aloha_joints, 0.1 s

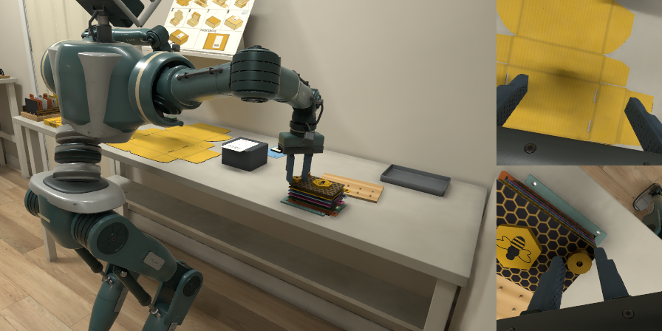R joints 47 112 -60 122 97 -74 140, 267 -478 874, -1 0 -100, -80 60 1, 34. L joints 109 45 -87 128 -92 92 -96, 400 139 1006, 38 1 -92, 3 -100 0, 110. Torso joints 317. Base. Camera -566 -916 1251, 76 55 -35, 60 -80 5
[1.896, 0.778, -1.517, 2.228, -1.603, 1.612, -1.668, 1.00, 0.818, 1.951, -1.048, 2.122, 1.701, -1.285, 2.438, 0.31, 0.317, 0.000, 0.000, 0.000]

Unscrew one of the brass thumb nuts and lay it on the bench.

[1.895, 0.779, -1.518, 2.229, -1.605, 1.610, -1.668, 1.00, 0.832, 1.949, -1.059, 2.121, 1.700, -1.288, 2.701, 0.16, 0.317, 0.000, 0.000, 0.000]
